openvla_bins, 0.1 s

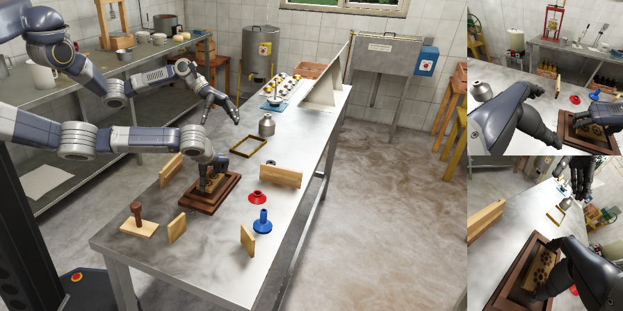R -72 78 1058, 0 85 53, 43 -48 77, 94, tips 15 -9 124, 24 99 125, 6 100 125, -10 43 56, -22 42 51. L -48 -121 1144, 6 98 -21, -99 4 -10, 96, tips 15 12 123, 21 -106 124, 4 -106 125, -13 -107 122, -28 -104 102. Base. Camera 669, 1 -85 -53

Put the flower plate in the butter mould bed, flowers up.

128 130 130 128 128 128 209 128 128 128 128 128 128 128 128 128 128 128 128 128 128 128 128 128 128 128 128 128 255 128 128 128 128 128 128 128 128 128 128 128 128 128 128 128 128 128 128
